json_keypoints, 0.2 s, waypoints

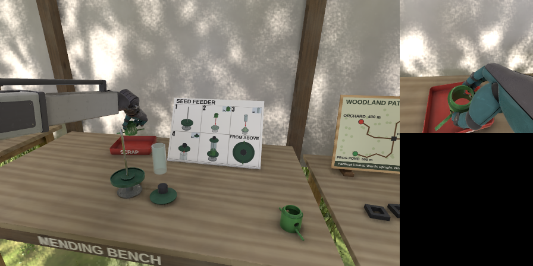R 820 -369 147, 40 42 -81, 71 -71 -2, 51, tips 15 11 123, 24 77 123, 6 77 123, -7 29 64, -17 31 57. Base. Camera -261 -473 507, 91 -20 -36, -21 -98 -1
{"arm": {"points": [772.2, -420.1, 245.1, 794.8, -344.3, 148.2, 844.9, -394.5, 146.6], "thumb": [15.1, 11.1, 122.8], "index": [23.7, 77.2, 123.2], "middle": [6.3, 76.8, 122.9], "ring": [-7.4, 29.0, 63.9], "little": [-17.0, 30.8, 56.9]}, "base": [0.0, 0.0, 0.000]}

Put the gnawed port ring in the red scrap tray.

{"arm": {"points": [807.3, -411.9, 214.7, 843.7, -346.4, 116.9, 878.5, -390.9, 116.3], "thumb": [15.5, 30.1, 119.4], "index": [22.6, 65.3, 122.1], "middle": [5.9, 64.3, 119.9], "ring": [-7.8, 28.8, 63.2], "little": [-16.4, 30.9, 57.8]}}
